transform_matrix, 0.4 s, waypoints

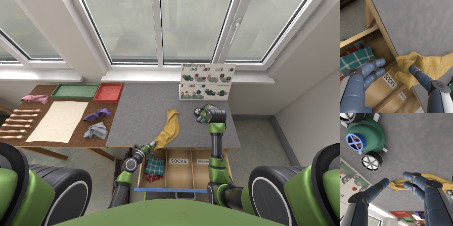R 529 -194 892, 25 27 -93, -92 37 -14, 29, tips 0 -24 145, 12 22 147, -12 23 147. L 342 119 762, 39 -25 -89, 75 -48 46, 50, tips 0 36 146, 12 -32 147, -12 -32 147. Base. Head 0 57. Camera 101 0 1601, 54 0 -84, 0 -100 0
right matrix: -0.307 -0.917 0.253 0.529 -0.889 0.371 0.268 -0.194 -0.340 -0.143 -0.930 0.892; gripper: 0.029; thumb: 0.000 -0.024 0.145; index: 0.012 0.022 0.147; middle: -0.012 0.023 0.147
left matrix: 0.541 0.747 0.386 0.342 0.841 -0.478 -0.254 0.119 -0.005 0.462 -0.887 0.762; gripper: 0.050; thumb: 0.000 0.036 0.146; index: 0.012 -0.032 0.147; middle: -0.012 -0.032 0.147
base: 0.000 0.000 0.000
head: 0.002 0.999

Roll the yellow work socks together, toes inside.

right matrix: -0.307 -0.917 0.253 0.529 -0.889 0.371 0.268 -0.194 -0.340 -0.142 -0.930 0.892; gripper: 0.030
left matrix: 0.534 0.717 0.449 0.345 0.846 -0.454 -0.280 0.120 0.003 0.529 -0.849 0.759; gripper: 0.048; thumb: 0.000 0.033 0.146
